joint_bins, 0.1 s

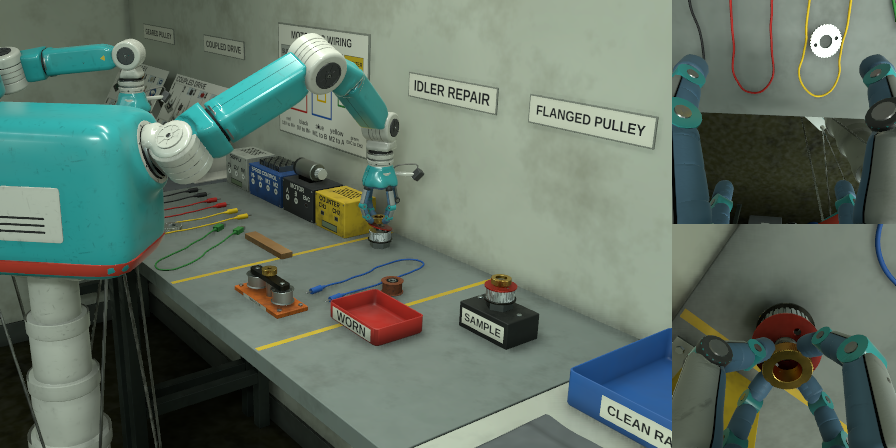R joints -48 136 1 81 -32 51 25, 360 -633 71, -1 -1 -100, -65 76 0, 29, tips 0 -18 122, 22 0 122, 0 24 122, -20 0 122. L joints 105 23 -70 81 -76 96 -8, 418 -29 212, 0 0 -100, 0 -100 0, 126, tips 0 73 123, 73 0 123, 0 -73 123, -73 0 123. Torso joints 420. Base. Camera -1425 -765 649, 94 12 -32, 13 -99 1

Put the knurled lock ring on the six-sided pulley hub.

126 128 130 126 129 128 127 27 128 127 129 128 128 128 128 128 128 128 128 128 128 128 128 128 128 128 128 255 128 128 128 128 128 128 128 128 128 128 128 128 128 128 128 128
